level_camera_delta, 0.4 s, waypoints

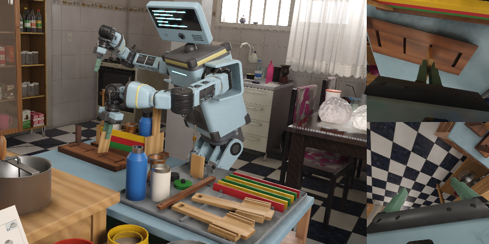R -469 261 2237, -24 97 -4, 14 0 -99, 110. L -312 500 1710, -18 98 0, 80 14 -59, 7. Base. Camera 1397, 2 23 97, 100 -7 0

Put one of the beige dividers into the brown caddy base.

R500500500 L500513499500500500493 B500500500
